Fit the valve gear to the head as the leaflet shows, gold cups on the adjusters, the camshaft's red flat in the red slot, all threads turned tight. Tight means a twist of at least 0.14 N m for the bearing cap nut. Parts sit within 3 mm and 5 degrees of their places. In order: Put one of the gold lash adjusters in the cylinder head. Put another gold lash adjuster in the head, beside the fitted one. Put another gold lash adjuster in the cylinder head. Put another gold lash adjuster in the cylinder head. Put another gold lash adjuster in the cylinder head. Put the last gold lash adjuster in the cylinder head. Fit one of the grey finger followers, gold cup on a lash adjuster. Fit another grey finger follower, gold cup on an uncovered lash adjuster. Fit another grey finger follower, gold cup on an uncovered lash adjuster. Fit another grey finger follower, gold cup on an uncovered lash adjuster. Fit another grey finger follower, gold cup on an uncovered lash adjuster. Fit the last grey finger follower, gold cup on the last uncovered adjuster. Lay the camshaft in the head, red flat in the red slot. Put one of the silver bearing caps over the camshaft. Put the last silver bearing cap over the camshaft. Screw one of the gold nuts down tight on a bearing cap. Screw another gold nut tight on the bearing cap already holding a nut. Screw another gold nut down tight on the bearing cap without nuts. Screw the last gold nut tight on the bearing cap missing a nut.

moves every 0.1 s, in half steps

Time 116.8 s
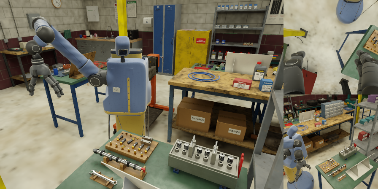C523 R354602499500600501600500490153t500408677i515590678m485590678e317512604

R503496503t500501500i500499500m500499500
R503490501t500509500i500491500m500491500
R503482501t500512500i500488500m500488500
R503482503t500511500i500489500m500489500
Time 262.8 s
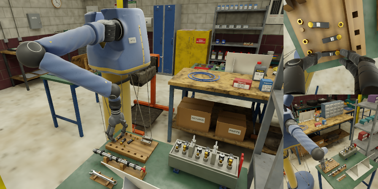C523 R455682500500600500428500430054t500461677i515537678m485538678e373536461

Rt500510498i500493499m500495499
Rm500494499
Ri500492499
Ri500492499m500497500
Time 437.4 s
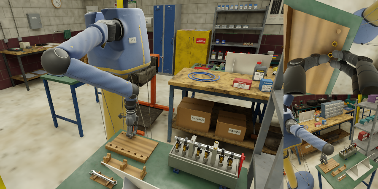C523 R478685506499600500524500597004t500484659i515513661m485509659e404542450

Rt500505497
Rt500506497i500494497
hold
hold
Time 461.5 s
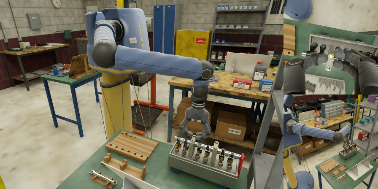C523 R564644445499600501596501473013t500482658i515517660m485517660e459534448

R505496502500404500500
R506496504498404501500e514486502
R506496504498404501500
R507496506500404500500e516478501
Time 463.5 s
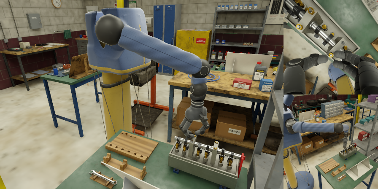C523 R564645449501600500405501470013t500482658i515517660m485517660e466510449

R494496501500404500500t500505500i500495500m500495500e509476505
R496496500500404500500
R496496500500416500500i500495499
R496496502500452500500t500500501m500495500
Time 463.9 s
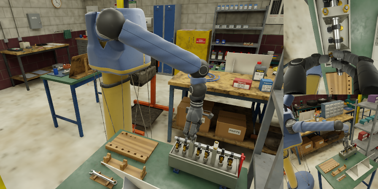C523 R563645448500600501442501419005t500486659i515514661m485512660e467505450

R499496503499484498500t500498500i500499499m500495500
Rm500495500
Rt500502499i500497499m500500499
R500496504500512500500t500506497i500495498m500499498
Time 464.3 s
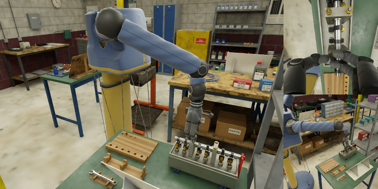C523 R563644448501600501443501418004t500485658i515514660m485508659e467504450

R503496505501548502500t500509495i500493496m500497497
R503498507501582502500i500492496e501524497
R505498506500596500500t500508495m500496498
R504498505500598500500i500490495
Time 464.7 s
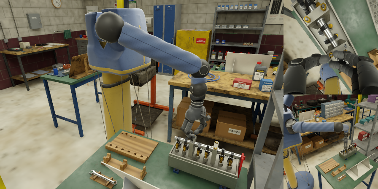C523 R564644449501600500407501464001t500486658i515514661m485505657e466508450

R504498505500598500500
R506498504500596500500t500508495m500499500
R505498502500596500500e509528500
R505498502500598500500
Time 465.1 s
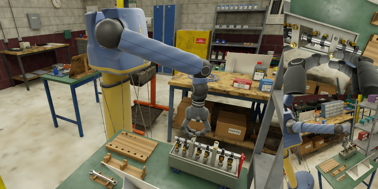C523 R565644449500600500407500536000t500487658i515514661m485504657e465514449

R505498502500600500500
R503498501500602500500
R502498499500602500500
R502498499500602500500
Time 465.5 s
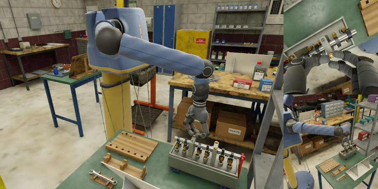C523 R566644447500600500458500591000t500486658i515514661m485504657e465521448

R502498499500600500500e504520500
R500498500500600500500
R499498498500602500500
R497498499500600500500e502524499
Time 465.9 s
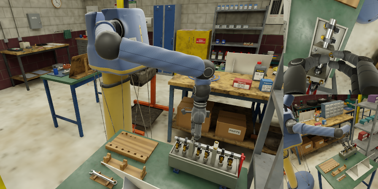C523 R566644446499600500532500595000t500486658i515514661m485504657e464525448

R496498500500598500500
R496498500500598500500
R495498503500596500500
R495498503500596500500e500524500
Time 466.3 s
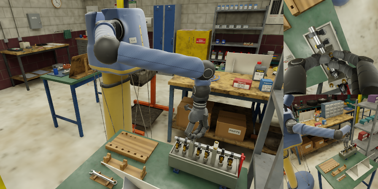C523 R565644445499600501587500549000t500486658i515514661m485504657e462530448

R495498503500596500500
R495498504500596500500
R494498505500596500500e496518500
R494498507500596500500
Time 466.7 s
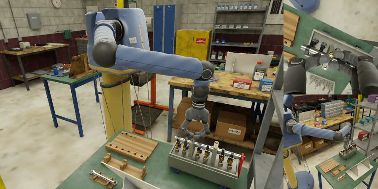C523 R564644445500600501598501479000t500486658i515514661m485504657e460533448

R494498507498596501500
R495498509500596500500
R497498508500596500500t500506497i500492496e492518502
R497498508500598500500t500502499i500497499
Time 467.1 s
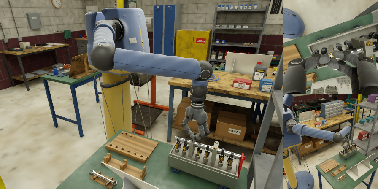C523 R563644446500600501559501419000t500486658i515514661m485504657e458537448

R498500510500596500500t500499500i500501500m500501500
R499500507500568500500t500498500i500502500m500502500
R500498504500528500500t500496500i500504500m500504500
Rt500495500i500505500m500505500
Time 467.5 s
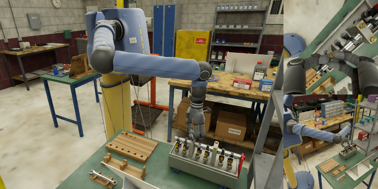C523 R563645447500600501523501403005t500484658i515517661m485506657e457540448

Rt500497500i500503500m500508501
Ri500500499m500508502
R501496502500472500500i500498499m500507502
R502496499498432501500m500505502e511482499
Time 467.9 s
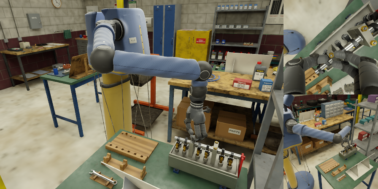C523 R563645446500600501537501407012t500482658i515518660m485514658e457540448

R503494497498408501500m500503502
R504494498500404500500
R502496499500404500500
R504496500500404500500
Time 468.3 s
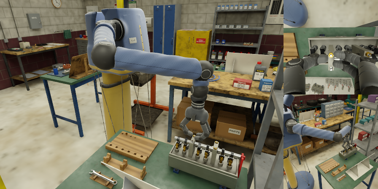C523 R563644445500600501589501455013t500482658i515517660m485516660e459536448

R505496502500404500500e518484501
R505496502500404500500
R505496502498402501500
R506498504498404501500e514482502
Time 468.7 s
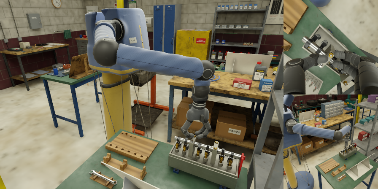C523 R565645445499600500596501527013t500482658i515517660m485516660e461532448

R507496506500404500500
R506494508500404500500
R504498509500404500500
R503496507500404500500e512480501
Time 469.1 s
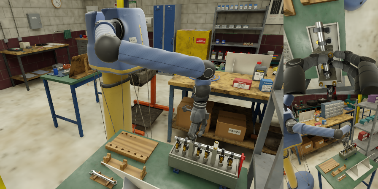C523 R566644446499600500554500584013t500482658i515517660m485516660e463528448

R502494508500402500500e515474500
R500496509500400500500
R500496509500398500500
R500498509500398500500
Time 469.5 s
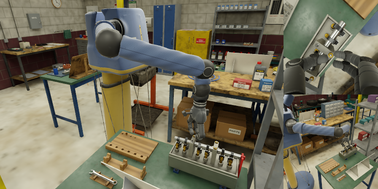C523 R566644447500600500482500598013t500482658i515517660m485516660e464523448

R500496509500400500500e510478502
R495496509500400500500
R495496509500400500500
R494496507500400500500
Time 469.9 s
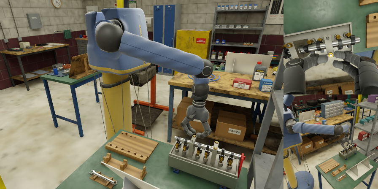C523 R565645449500600500419500559013t500482658i515517660m485516660e465518449

R494496507499400498500e503476503
R494496505499400498500
R494496505500402500500
R495496503500404500500
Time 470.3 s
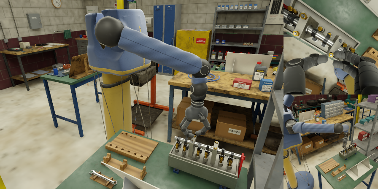C523 R564644449501600500401501488013t500482658i515517660m485516660e465512449

R494498501500404500500
R494498501500404500500t500505500i500495500m500495500e508476503
R493498499498404501500
R496496500498416501500t500505500i500495500m500495500
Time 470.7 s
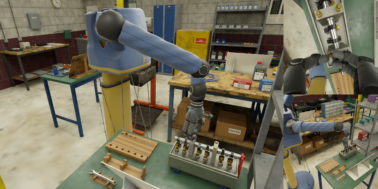C523 R563645448500600500433500426006t500485659i515514660m485513660e467506450

R496498502500452500500t500501500i500495500m500495500
Rt500499500i500499500m500495500
R499498503500498500500t500500499m500500499
Rt500504497i500497497m500499498
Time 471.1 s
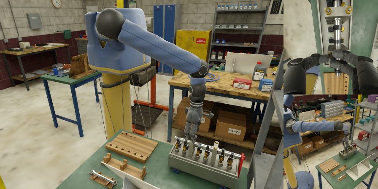C523 R563645448500600500444501417004t500485659i515513661m485509660e467505450

Rt500507496i500494496m500497497
R502496504500514500500t500510494i500491495m500494496
R503496505500550500500t500514491i500487493m500491495
R505496506500584500500t500514491e498528496
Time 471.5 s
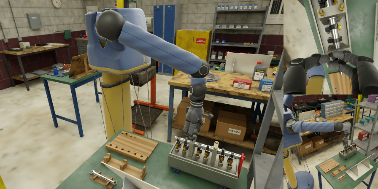C523 R563645449500600500425500434000t500487658i515514661m485503655e467506450

R504498505500598500500t500515491i500484492m500494498e498530496
R504498505500598500500
R504498505500598500500i500483491
R503498503500600500500t500515490i500482491m500496499e497530497
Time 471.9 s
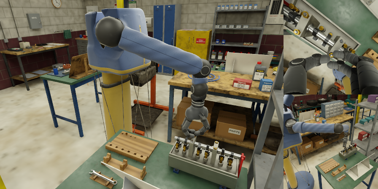C523 R565645449500600500400500502000t500487659i515515661m485501655e466512449

R503498503500600500500
R503498503500598500500
R503498501500598500500
R503498501500600500500t500517489i500481490m500496498
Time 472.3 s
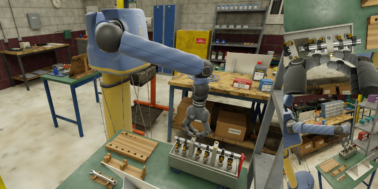C523 R566644448500600500428500570000t500487659i515514662m485500656e465518449

R503498501498600501500e506522499
R502498499498598501500
R500498500500598500500
R500500500500600500500
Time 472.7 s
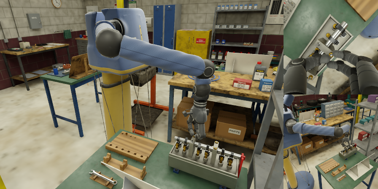C523 R566644447499600500495500600000t500487660i515514662m485500656e465523449

R497500499500600500500e500524500
R498500501499598498500
R496500502499598498500
R496500502500598500500
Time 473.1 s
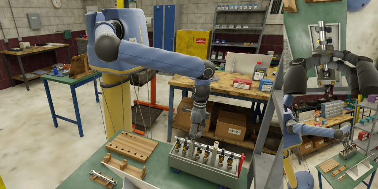C523 R566644445499600500564500577000t500487660i515514662m485500656e463528448

R495500503500598500500e500522500
R495500503500600500500
R495500504500598500500
R495500504500596500500
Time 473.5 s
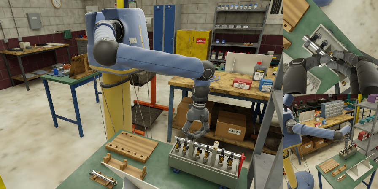C523 R564644445499600501599501513000t500487660i515514662m485500656e461532448

R495500504500592500500e494514501
R496500506498582501500e504482500
R496500506498572501500e511454499
R498498505500566500500
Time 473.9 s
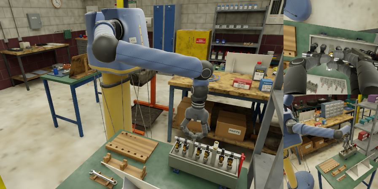C523 R563644445499600501589501455000t500487660i515514662m485500656e461528448

R498498505500566500500e512454501
R498498505499566498500
R498498505499560498500
R500498504500536500500
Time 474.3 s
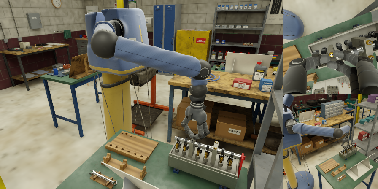C523 R562644446500600501561500421000t500487660i515515663m485500656e460524448

Re511498499
hold
R502498504500502500500
hold
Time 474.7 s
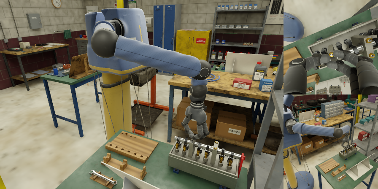C523 R562644446500600501560501420000t500487660i515515663m485500656e460523448

hold
Rt500512492i500486492m500498498
Rt500504498i500496498m500499499
Rt500499500i500501500m500501500
Rt500497500i500502500m500502500
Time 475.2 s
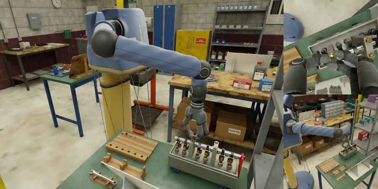C523 R563645446500600501559501420000t500486660i515515663m485500656e460523448

Rt500496500i500504500m500504500
Rt500495500i500505500m500506501
Rt500495499i500507499m500514502
Rt500497499i500506498m500513503
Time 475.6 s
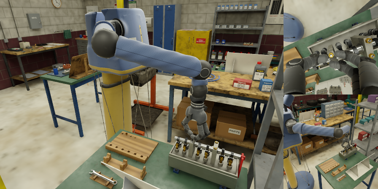C523 R563645446500600501559501420012t500481660i515521662m485509657e461523448

Rt500499499i500500498
Ri500496499m500505502
Rm500503501
hold
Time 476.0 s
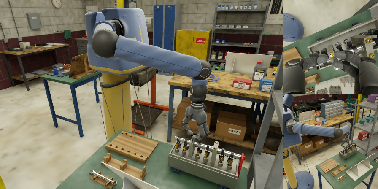C523 R563645446500600501559501420015t500480659i515518660m485517660e461523448

hold
R499484503
R498470505500498500500
R490460511500492500500e493468499
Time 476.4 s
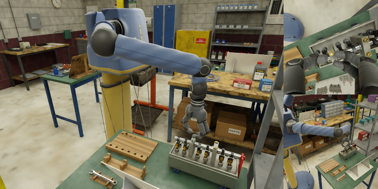C523 R562641446500600501561501420015t500481659i515518660m485517660e460522448

R480460518500486500500e487450500
R464476528500476500500e472466497
R448502540500464500500e458494495
R432520549500452500500e454504495
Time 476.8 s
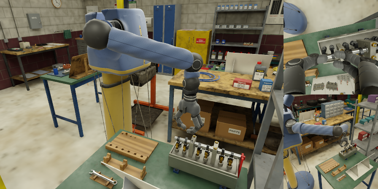C523 R553638453501600500577500436015t500481659i515518660m485517660e453514447

R420532557501444502500e442510494
R415534564501440502500e440514495
R414534566500438500500e439514497
R413532564500438500500e433516498
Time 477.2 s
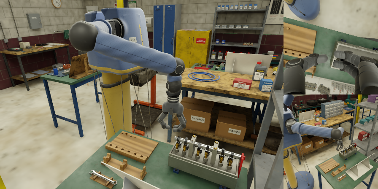C523 R535646465500600500597500476015t500481659i515518660m485517660e440516446

R409536566501438502500e434530500
R411532565501438502500
R413534564501440502500
R413534564501440502500
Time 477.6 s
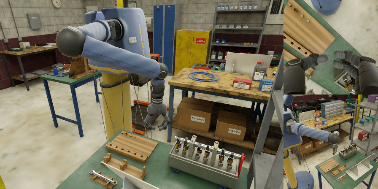C523 R515654479500600500597500523015t500481659i515518660m485517660e426521446

R411534565501438502500e440518503
R411532565501438502500e441516505
R411532565501438502500e440520508
R411532565503438501500e438524513
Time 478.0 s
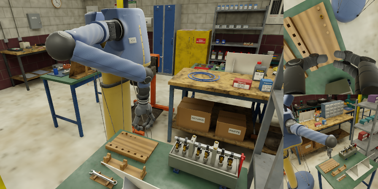C523 R495662492499600500576501565015t500481659i515518660m485517660e414525447

R413534564502438499500e436520514
R415534564500440500500
R418530562500442500500
R428528555500450500500e430540521
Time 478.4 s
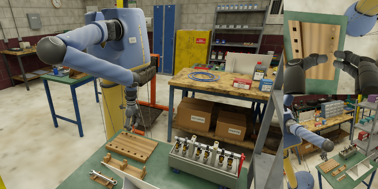C523 R477669505499600500541500591015t500481659i515518660m485517660e403530450

R445524543500462500500e433544522
R462534528500476500500e457534516
R481542516500486500500e482526508
R493540508
